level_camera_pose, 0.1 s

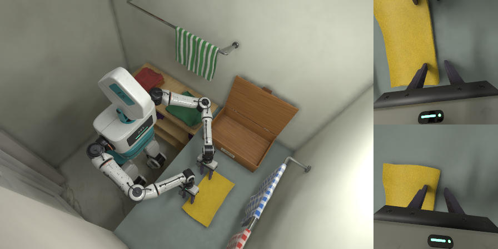R 78 1480 322, 4 95 -29, -78 22 58, 56. L 201 1480 481, 5 95 -30, -78 22 58, 56. Base. Camera 2303, 4 86 51, 100 -5 0
R520870330504595471422522558056 L550870370505595470422522558056 B500500500

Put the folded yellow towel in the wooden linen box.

R520871330 L550871370505595470422522558056
